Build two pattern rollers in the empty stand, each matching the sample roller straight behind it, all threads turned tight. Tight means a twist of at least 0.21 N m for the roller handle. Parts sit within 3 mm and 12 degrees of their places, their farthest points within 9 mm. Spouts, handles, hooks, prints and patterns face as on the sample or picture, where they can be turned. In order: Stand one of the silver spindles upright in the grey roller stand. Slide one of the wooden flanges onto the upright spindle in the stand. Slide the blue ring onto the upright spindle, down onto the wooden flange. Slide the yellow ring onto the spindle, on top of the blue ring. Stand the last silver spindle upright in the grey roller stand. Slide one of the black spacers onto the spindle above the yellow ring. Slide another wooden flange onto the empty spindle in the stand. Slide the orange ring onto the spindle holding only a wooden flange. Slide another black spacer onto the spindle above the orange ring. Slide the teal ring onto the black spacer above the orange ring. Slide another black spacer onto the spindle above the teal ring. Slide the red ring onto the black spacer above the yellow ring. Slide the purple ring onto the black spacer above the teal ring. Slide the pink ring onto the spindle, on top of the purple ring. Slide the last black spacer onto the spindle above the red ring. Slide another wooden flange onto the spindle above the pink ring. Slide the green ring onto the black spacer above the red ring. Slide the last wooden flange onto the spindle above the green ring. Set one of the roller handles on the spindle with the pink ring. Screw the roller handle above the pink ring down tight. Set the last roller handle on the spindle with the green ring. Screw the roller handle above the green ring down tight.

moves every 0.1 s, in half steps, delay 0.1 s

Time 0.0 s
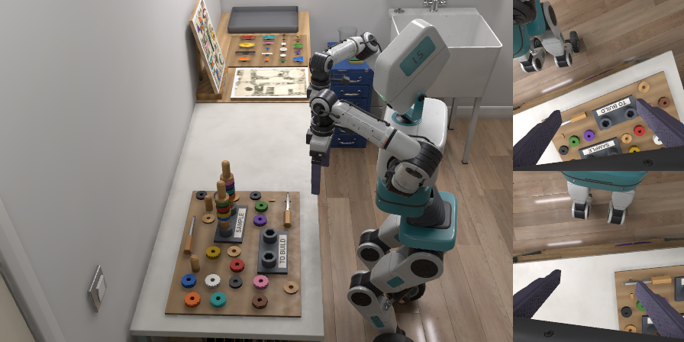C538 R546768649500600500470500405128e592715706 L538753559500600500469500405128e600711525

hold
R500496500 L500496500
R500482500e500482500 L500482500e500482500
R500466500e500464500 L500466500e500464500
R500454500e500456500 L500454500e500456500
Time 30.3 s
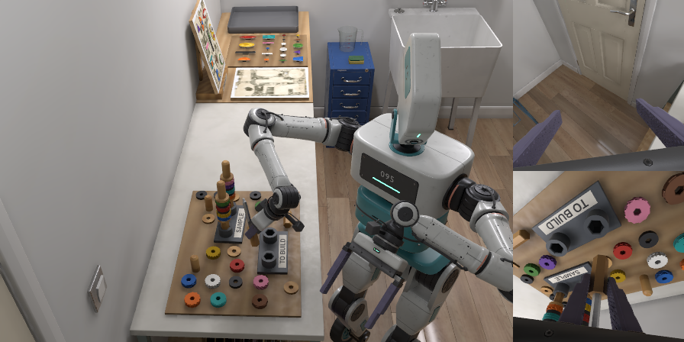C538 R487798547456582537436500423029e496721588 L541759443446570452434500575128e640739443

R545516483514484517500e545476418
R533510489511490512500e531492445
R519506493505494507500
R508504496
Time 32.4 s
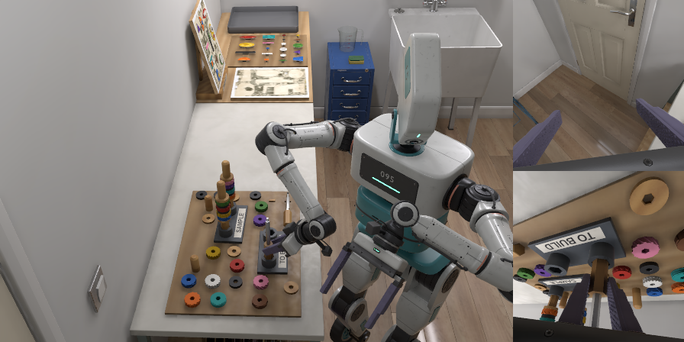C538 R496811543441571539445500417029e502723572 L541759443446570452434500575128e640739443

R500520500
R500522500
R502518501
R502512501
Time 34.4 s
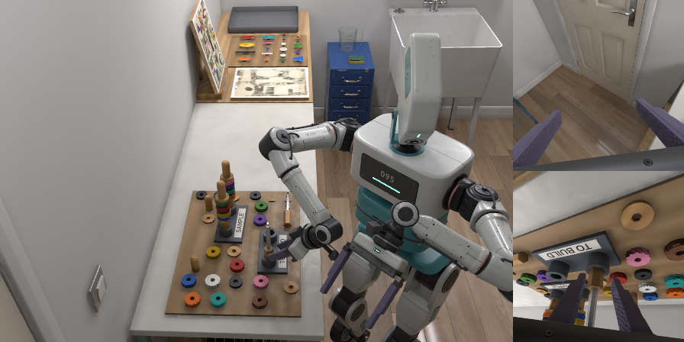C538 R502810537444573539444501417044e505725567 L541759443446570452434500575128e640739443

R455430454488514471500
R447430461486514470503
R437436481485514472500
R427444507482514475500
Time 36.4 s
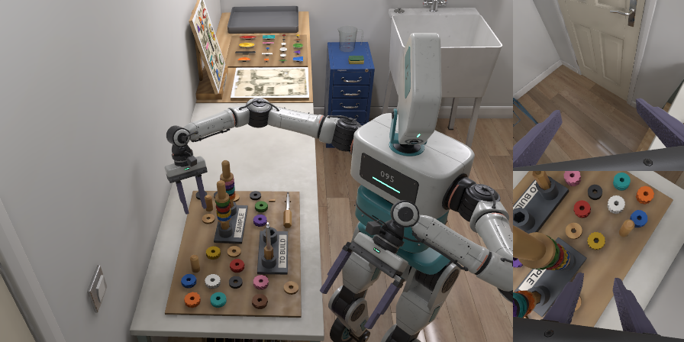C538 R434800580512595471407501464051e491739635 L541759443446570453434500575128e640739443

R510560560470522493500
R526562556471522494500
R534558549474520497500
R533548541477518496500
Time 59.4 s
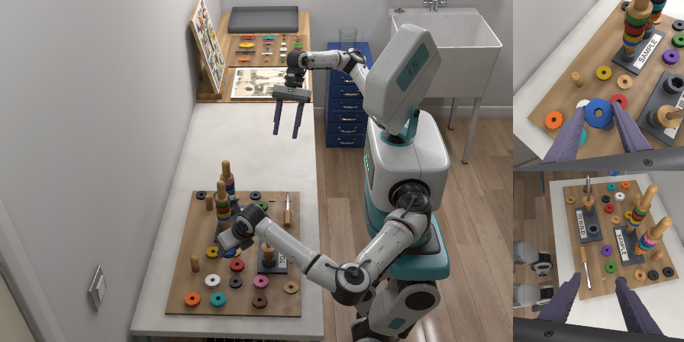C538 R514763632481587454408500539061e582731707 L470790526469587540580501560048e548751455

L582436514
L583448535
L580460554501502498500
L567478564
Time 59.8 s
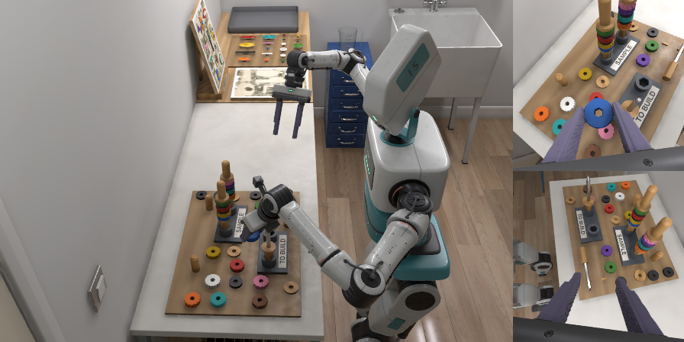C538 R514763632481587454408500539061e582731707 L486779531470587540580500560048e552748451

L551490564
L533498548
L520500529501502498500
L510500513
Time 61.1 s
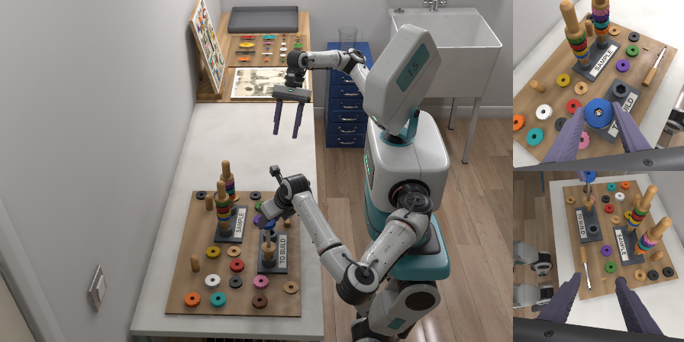C538 R514763632481587454408500539061e582731707 L496784544471587541580499559048e550750453

L500558500
L500570500e512516492
L500570500
L501560498
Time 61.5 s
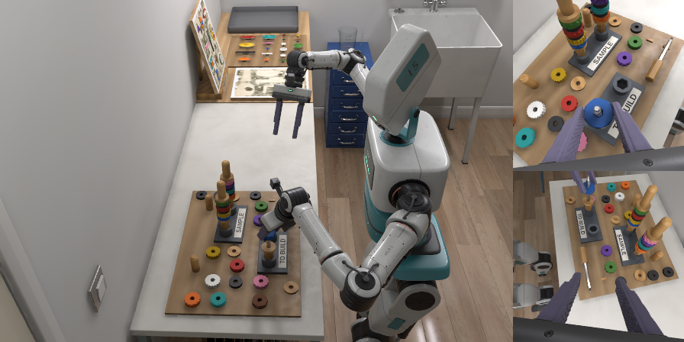C538 R514763632481586454408500539061e583731707 L496796544471587540580499559048e551753452

L501544498
L500526500
L500512500
hold
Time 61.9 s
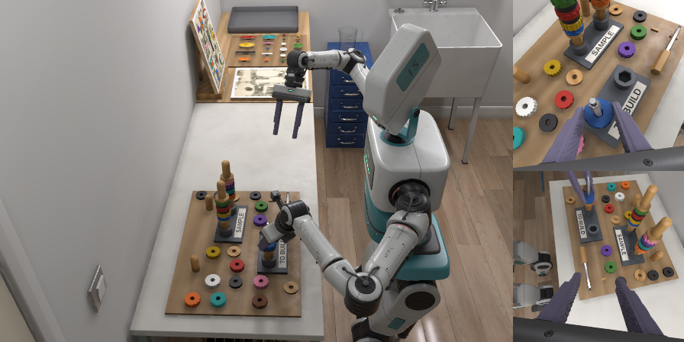C538 R514763632481587454408500539061e583731707 L496806543471587541580499559048e553756451

hold
L500500500500500500515
hold
hold
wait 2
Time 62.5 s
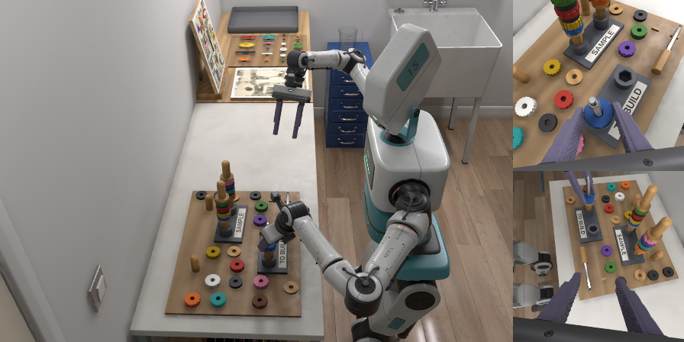C538 R514763632481587454408500539061e583731707 L496806543471587541580499559063e553756451

hold
L500498500
L500490500
L497478503
L483470520498500499500
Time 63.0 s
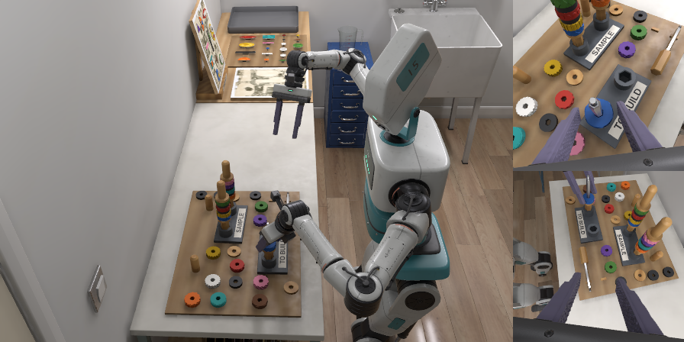C538 R514763632481587454408500539061e583731707 L496805543471587541580499559063e553756451

L465468539496500499500
L447472557494500498500
L436476567495500496500
L426490563495498496500
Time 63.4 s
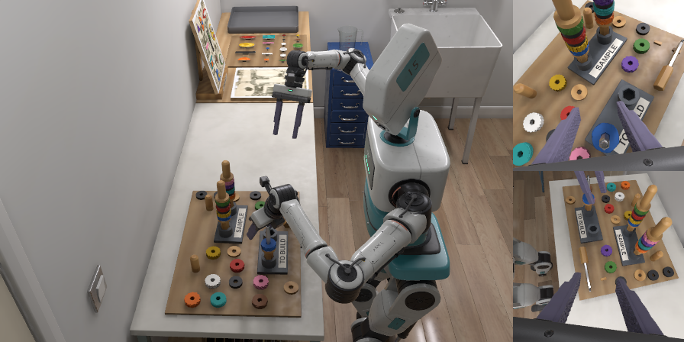C538 R514763632481587454408500539061e583731707 L487798553473588538581500559063e542754460

L416508550494498498500
L414532527494500498500
L415554505494500498500
L418566489496498499500
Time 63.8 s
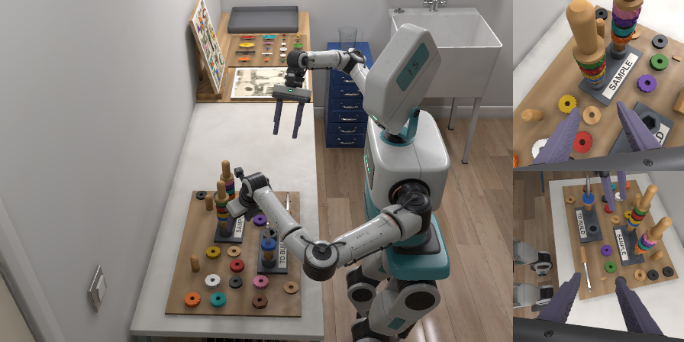C538 R514763632480587454408500539061e583731707 L467804562476591534580499559063e528755480

L422568481496498499500
L431566479496498499500
L443556481
L460540485497500500500
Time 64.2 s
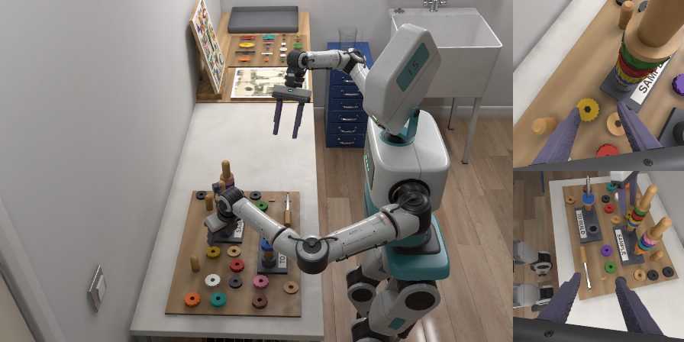C538 R514763632481587454408500539061e583731707 L454816559478592531580499560063e525758487

L476524491
L488510495
hold
hold
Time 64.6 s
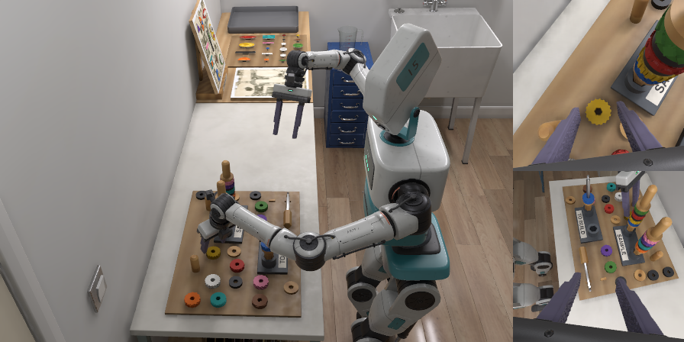C538 R514763632481587454408500539061e583731707 L449820557478593530580500560063e524760491

hold
L498510499
L498520499
L500528500
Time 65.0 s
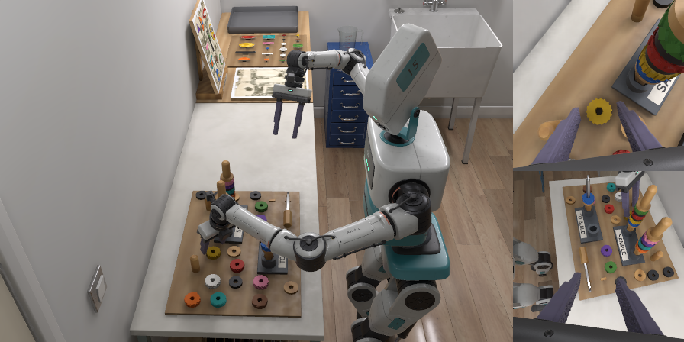C538 R514763632481586454408500539061e583731707 L449822557478593530580500560063e524760491

L500534500
L500530500
L500522500500500500460
L503514500500500500460
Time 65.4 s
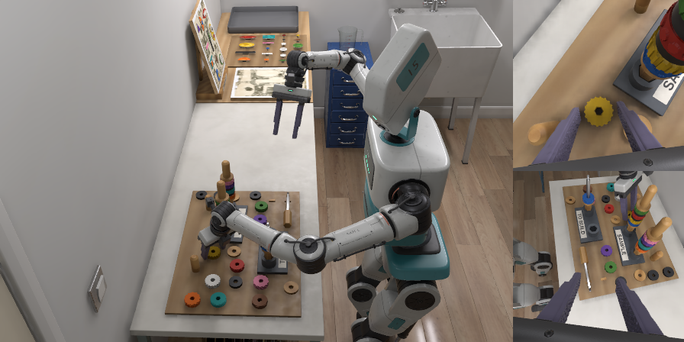C538 R514763632481587454408500539061e583731707 L449828557478593530580500560063e525764492

L500506500500500500460
L498500499500500500460
L500500500499500502490
L500500500499500502490
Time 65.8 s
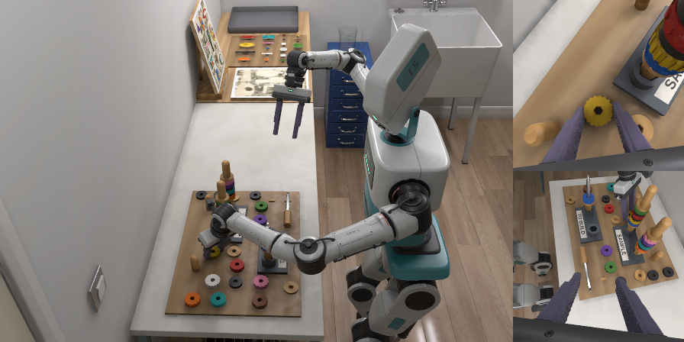C538 R514763632481587454408500539061e583731707 L449829557477593530580500560048e525764492

L500500500500500500490
hold
hold
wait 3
R499508494499498502500 L500490500
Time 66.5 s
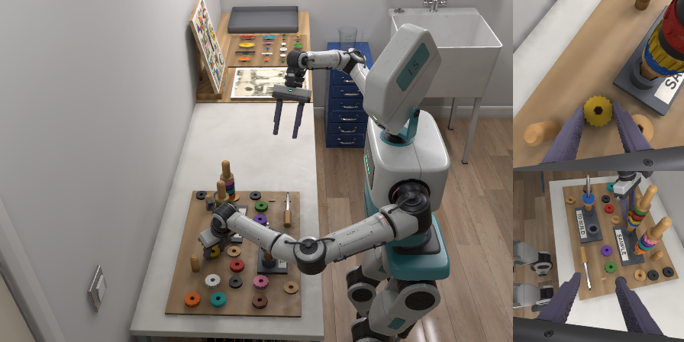C538 R514763632481587454408500539061e583731707 L449829557477593530580500560048e525764492

R500520487497496500497 L503478500
R501538477496494502500 L511458496500496500500
R500554466493490502500 L522442492500490500500
R500570456492488504500 L537428490500486500500
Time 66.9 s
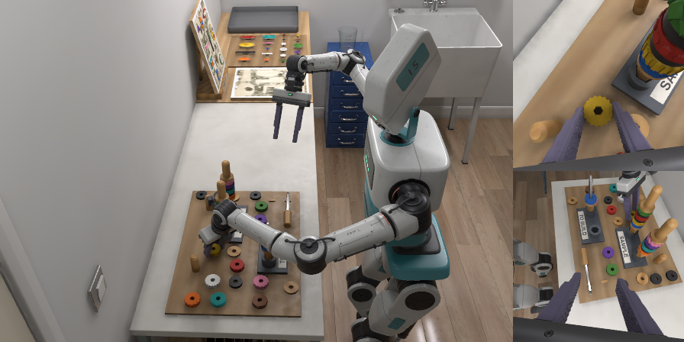C538 R514768629481586452407500536061e582732707 L450824556477593530579500561048e525762490

R501580449489486504500 L550422484500482497500
R502584447488484505496e487522500 L557420482500480497500
R502584447489484504494e480518496 L558418483501478498500
R501584446487486503500e472518493 L558418483501478498500
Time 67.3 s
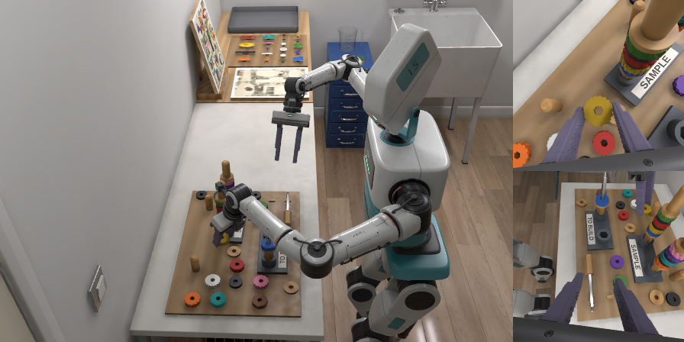C538 R514787617486581443403500524052e578738707 L462806553472593526569500572048e529753478

R501584446487486503500e466528490 L557420482500480497500
R501584446489486504500e462528486 L559420482500480497500
R501582449489486504497 L564424483500478497500e515454479
R500572456490486502500 L572434479498476499500e519460474
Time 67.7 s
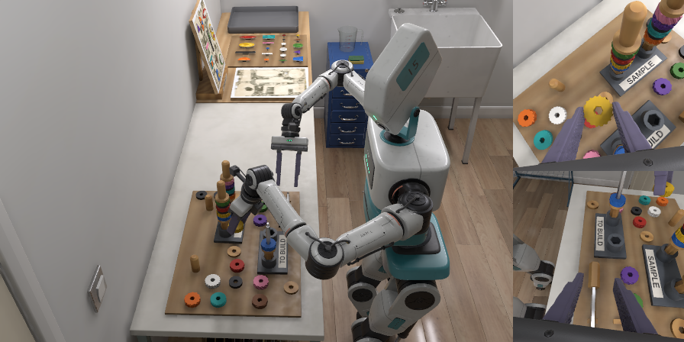C538 R515803606491576435401500515052e572742705 L473790550469593522558500581048e532747473

R501560462492488501500 L579448477498478499500e522472471
R502542473494494501500 L577468476500480497500e521480475
R500526484497498500500 L568482478500484497500
R499512494499498502500 L548492486500488497500
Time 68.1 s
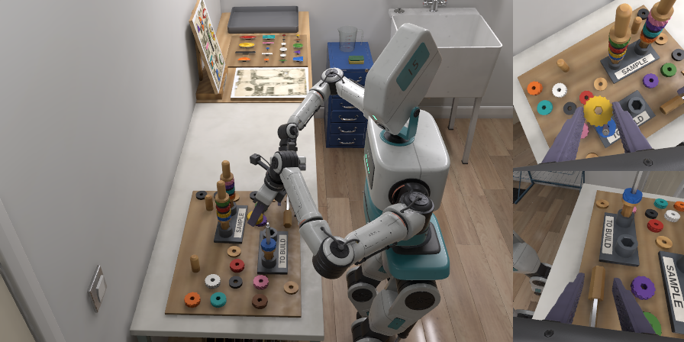C538 R515816598496571430400500506049e564748701 L489779545466593516544500590048e536740467

L530498492
L514500496501496498500
hold
L500502500500500500500
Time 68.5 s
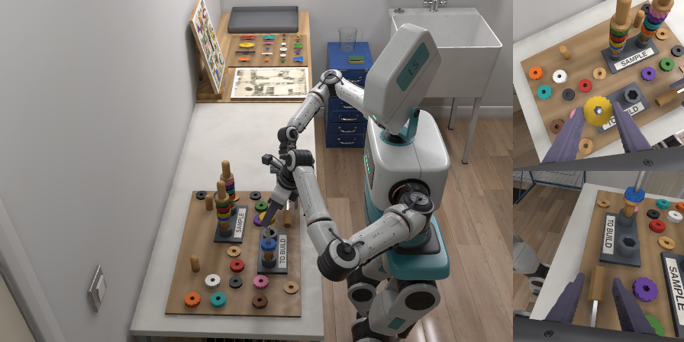C538 R515818597496571429400500505049e564749700 L497778543466593514538500593048e539739464

L499502502
R500502500
R500510500 L500508500
R500522500 L502518501
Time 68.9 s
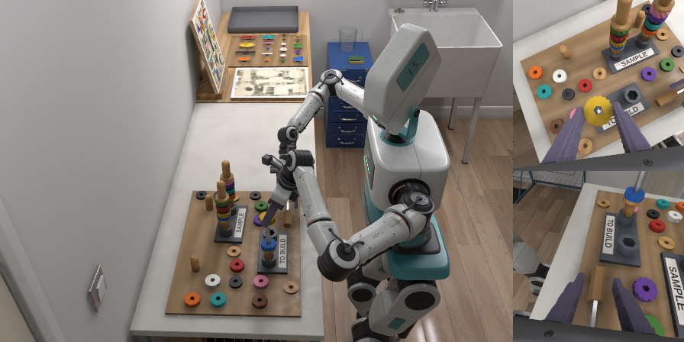C538 R515818597496571430400500505049e564749700 L496778543466593514538500593048e539739465

R500532500 L500526500
R500538500 L500532500
R500534500 L500534500
R500526500500500500460 L500538500
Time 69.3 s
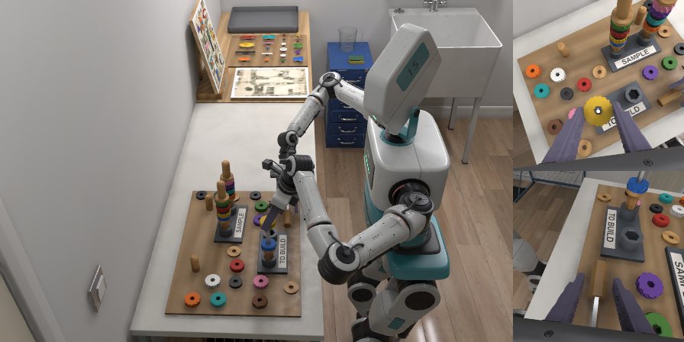C538 R515825597496571429400500505049e562753700 L497784543466593514538500592048e539743464

R499516502500502500460 L500550500
R500508500500500500460 L500560500
R500502500500500500500 L500558500
R498498499500500500468 L500552500
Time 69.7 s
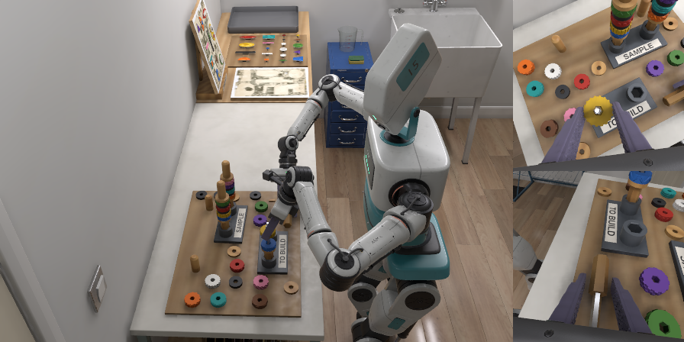C538 R515828597496571429400500505032e562754699 L497794543466593514538500593048e540747463

L500538500
L500522500
L500510500
hold
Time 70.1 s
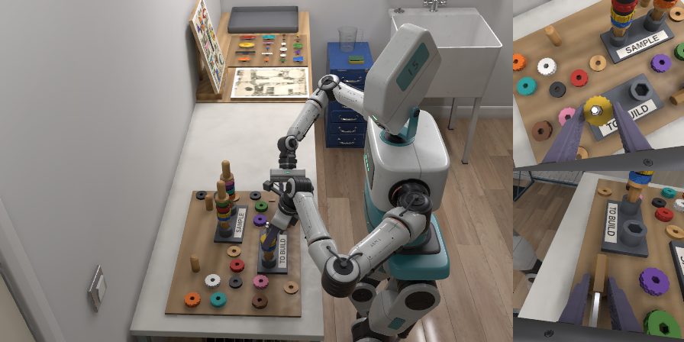C538 R515828597496571430400500505029e562754699 L496802543466593514538500592048e540751462

R500500500
L500500500
L500500500500500500515
hold
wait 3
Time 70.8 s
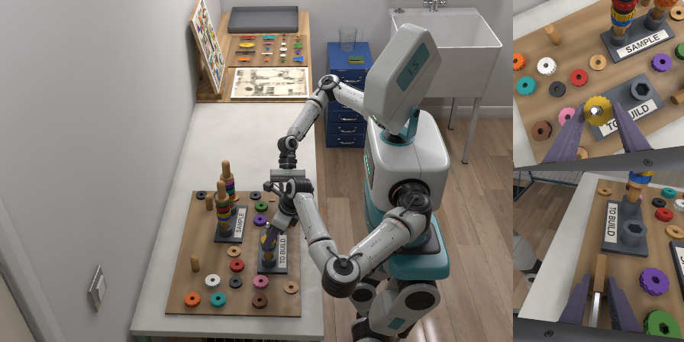C538 R515828597496571429400500505029e562754699 L497803543466593514538500593051e540751462

hold
R500498500 L500498500
R500488500 L500490500
R500474500 L497482500
R498460499503496500500 L481478507500504500500
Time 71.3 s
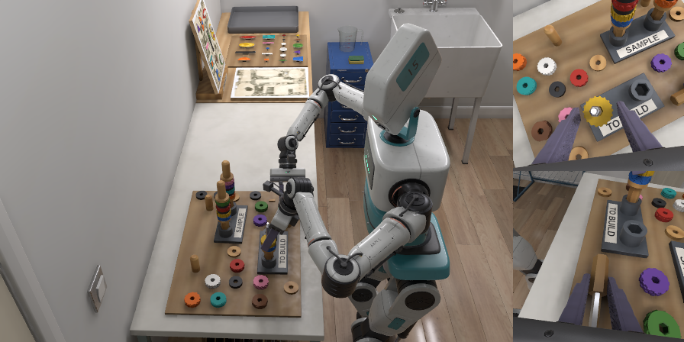C538 R515828597496571429400500505029e562754699 L496802543466593514538500593063e540751462

R497452497507490498500 L460478516500508500500e482486519
R495460493514482499500 L435488524500512500500e474488531
R493474489520474501500 L418496523500516500497
R492486485522470502500 L411504504500518500500
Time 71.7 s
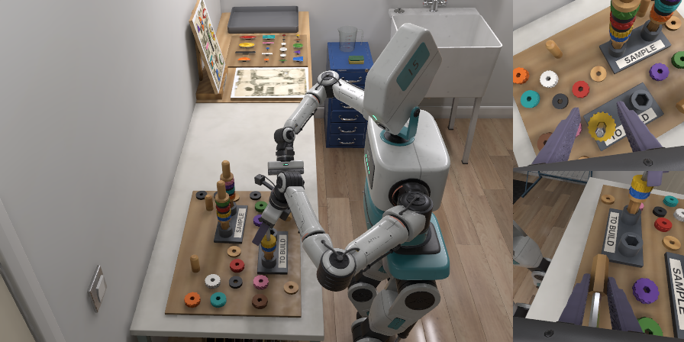C538 R514819597501575434400500498029e559748697 L488798546467593516543500590063e537748466

R492490485522470502500 L416510479500518503500
R493490486522472505500 L438530456500518503500
R492490488522472508500 L461552441502518501500
R493492486522470508500 L480568436502518501500
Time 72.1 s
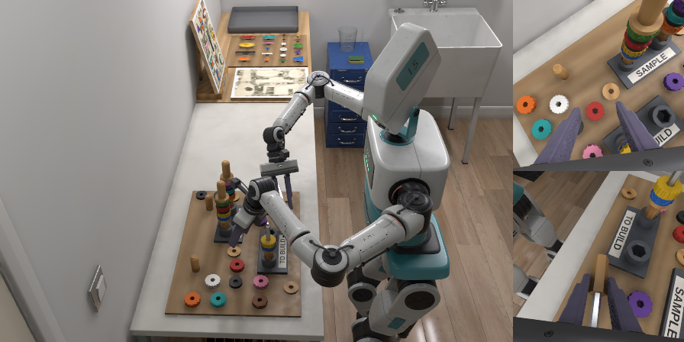C538 R512816593514586451404500473029e546742684 L470802541470593521557500582060e536752467

R492492485520470507500 L490572440500516503500
R492492488519470508500 L497566448499514502500
R492492488519470511500 L499554457500510500500
R492492488518472513500 L500536472500506500500
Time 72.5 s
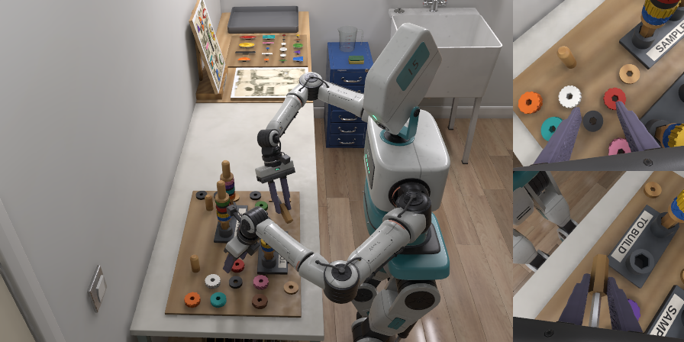C538 R510814590517593469413500452029e538737672 L468817529472593525566500575060e543758460

R490490487518472513500e478470445 L500522484500504500500
R492490488518470513500 L501510493
R492490488518470515500
R492492488516470516500
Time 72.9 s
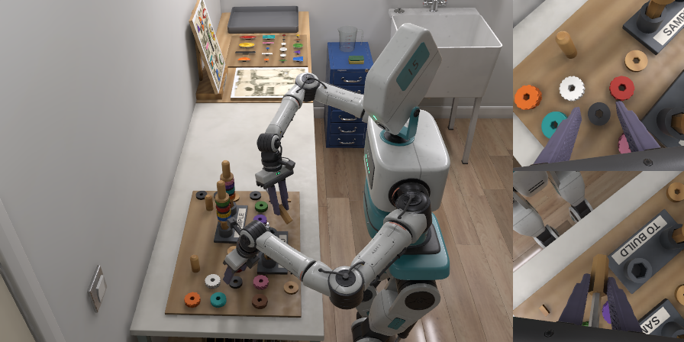C538 R509812587513598486426500433029e534731661 L468821525473593526568500573060e544759459

R492492488514470517500
R490492487514472517500
R492492485514472517500
R492490485513470519500
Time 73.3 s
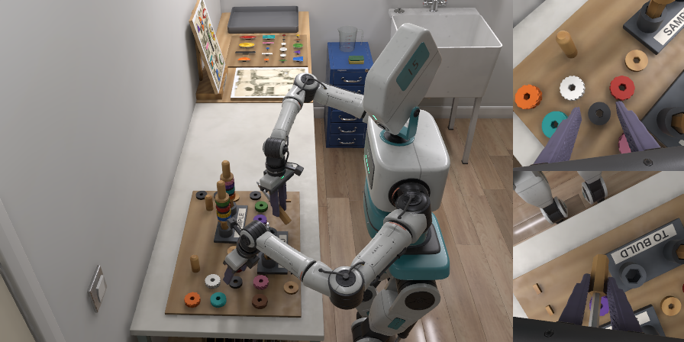C538 R507811585503600497440500420029e533728655 L468821525473593525568500574060e544759459

R490490487510470519500
R492492488509470521500
R490492487509470521500
R492490485506470521500
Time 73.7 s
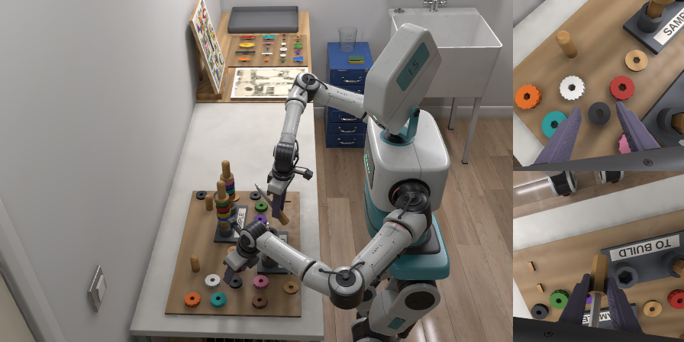C538 R505809582486599506463500407029e533723648 L468821525473593525568500574060e544759459

R490490487506470521500e507476488
R492490488506472521500 L500500500
R492490485505472522500
R492492485502470523500
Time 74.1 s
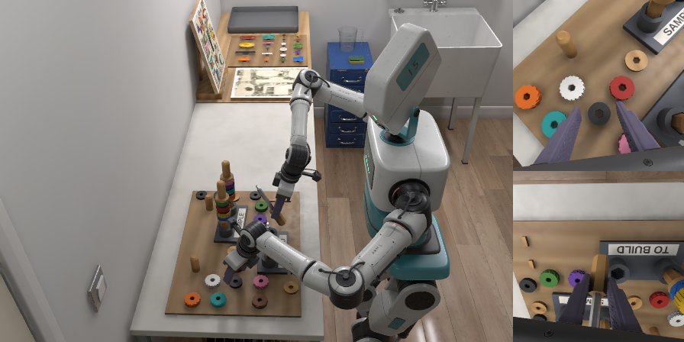C538 R503807579469595505484500401029e534718645 L468821525473593525568500573060e544759459

R490492487500470521500
R490490487500470521500
R490490487499472523500
R493490486498472522500
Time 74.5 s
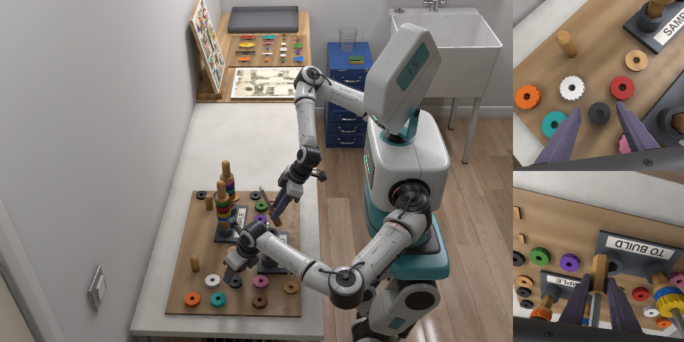C538 R501805575453588496508500400029e536716647 L468821525473593525568500574060e544759459

R493490486498470522500
R490492487495470522500
R490492487493472520500
R492492488495474519500
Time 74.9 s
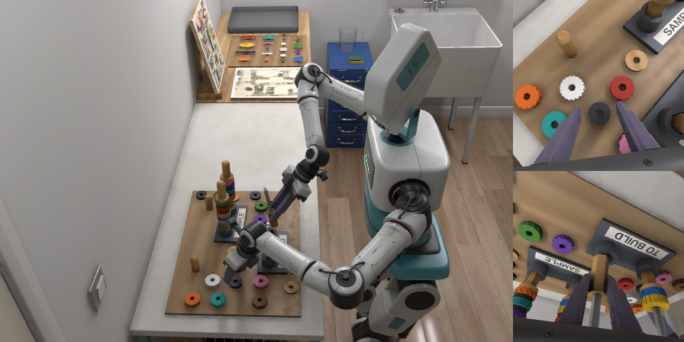C538 R499803572441579482529500404029e537717653 L468821525473593525568500574060e544759459

R493492489494478516500
R496496492495484512500
R498496496496490507500
hold
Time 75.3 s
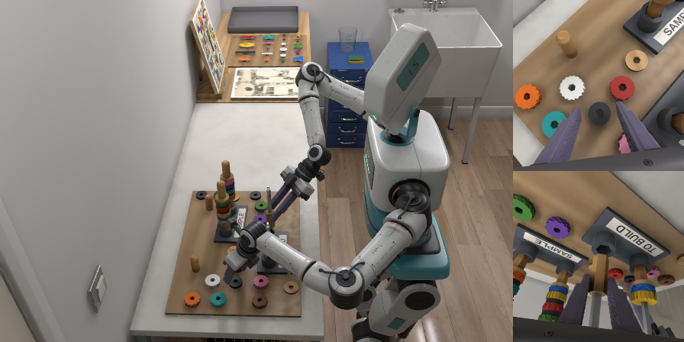C538 R498802570437572471543500410029e537718657 L468821525473593525568500574060e544759459

hold
R500500500
hold
R500502500
R500510500
